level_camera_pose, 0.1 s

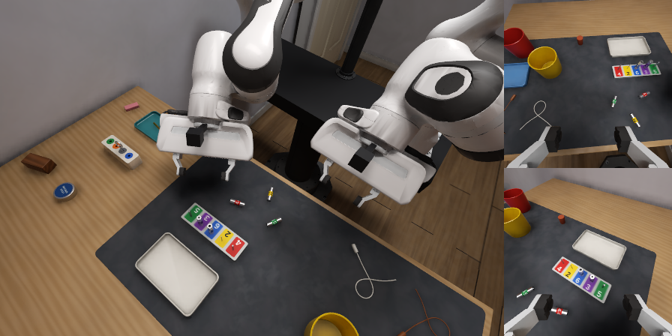R -85 443 291, -8 59 -80, -99 0 11, 80. L 193 410 240, -47 71 -53, -75 0 66, 60. Camera 600, 3 82 57, 100 -4 0
R479611323492559420401500511080 L548603310453571447425500566060

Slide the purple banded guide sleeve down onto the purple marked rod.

done
